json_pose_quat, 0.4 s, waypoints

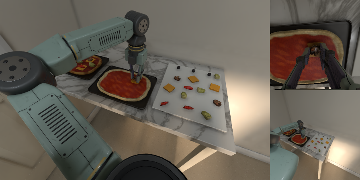R 684 118 42, 0 0 -100, -25 -97 0, 26. Base. Head 13 47. Camera 234 18 437, 66 15 -73, 23 -97 0
{"arm": {"position": [0.684, 0.118, 0.042], "rotation": [0.002, -0.992, 0.126, 0.001], "gripper": 0.026}, "base": [0.000, 0.000, 0.000], "head": [0.228, 0.822]}

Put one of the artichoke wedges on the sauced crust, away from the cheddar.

{"arm": {"position": [0.683, 0.117, 0.051], "gripper": 0.041}}
